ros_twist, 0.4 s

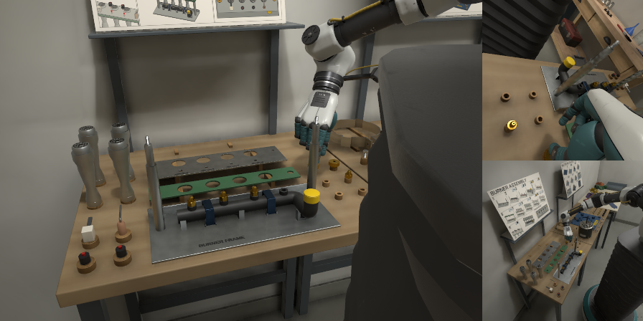R 215 -538 61, 1 0 -100, 19 98 0, 17, tips 15 25 124, 15 69 125, 7 43 74, -10 41 66, -21 39 59. Base. Camera 162 186 393, 28 -85 -44, -95 -30 -2

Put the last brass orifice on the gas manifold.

twist: {linear: {x: -0.086, y: -0.002, z: 0.005}, angular: {x: 0.00, y: -0.01, z: 0.72}}
gripper: {position: 0.016}
thumb: {thumb_x: 0.000, thumb_y: 0.000, thumb_z: 0.000}
index: {index_x: 0.000, index_y: 0.000, index_z: 0.000}
middle: {middle_x: 0.000, middle_y: 0.000, middle_z: 0.000}
ring: {ring_x: 0.000, ring_y: 0.000, ring_z: 0.000}
little: {little_x: 0.000, little_y: 0.000, little_z: 0.000}
cmd_vel: {linear: {x: 0.000, y: 0.000}, angular: {z: 0.000}}
